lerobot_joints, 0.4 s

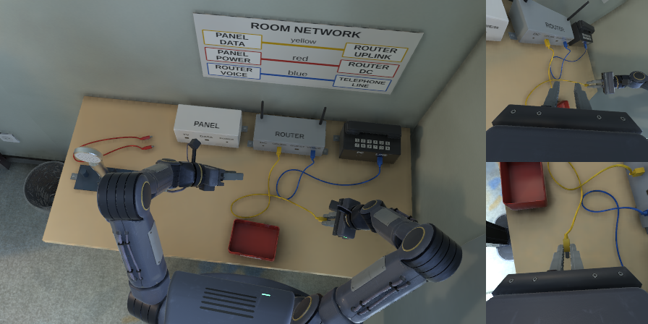R joints 28 29 4 121 19 28 54, 384 -232 86, 14 47 -87, 99 -12 9, 12. L joints -17 32 -27 119 80 49 93, 455 61 195, 29 -78 -55, -36 -62 70, 29. Torso joints 550. Base. Camera -26 -39 1471, 38 6 -92, 13 -99 -1
{"right_j1.pos": 28.0, "right_j2.pos": 28.7, "right_j3.pos": 4.3, "right_j4.pos": 120.7, "right_j5.pos": 18.6, "right_j6.pos": 28.0, "right_j7.pos": 53.7, "right_grip.pos": 11, "left_j1.pos": -17.3, "left_j2.pos": 32.2, "left_j3.pos": -26.9, "left_j4.pos": 119.1, "left_j5.pos": 80.3, "left_j6.pos": 49.2, "left_j7.pos": 93.3, "left_grip.pos": 26, "t1.pos": 550.1, "forward.pos": 0.0, "left.pos": 0.0, "turn_left.pos": 0.0}

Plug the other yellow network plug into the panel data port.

{"right_j1.pos": 26.3, "right_j2.pos": 30.9, "right_j3.pos": 10.6, "right_j4.pos": 116.2, "right_j5.pos": 17.1, "right_j6.pos": 33.0, "right_j7.pos": 45.9, "right_grip.pos": 0, "left_j1.pos": -17.3, "left_j2.pos": 32.2, "left_j3.pos": -26.9, "left_j4.pos": 119.1, "left_j5.pos": 80.3, "left_j6.pos": 49.2, "left_j7.pos": 93.3, "left_grip.pos": 26, "t1.pos": 550.0, "forward.pos": 0.0, "left.pos": -0.1, "turn_left.pos": 0.0}
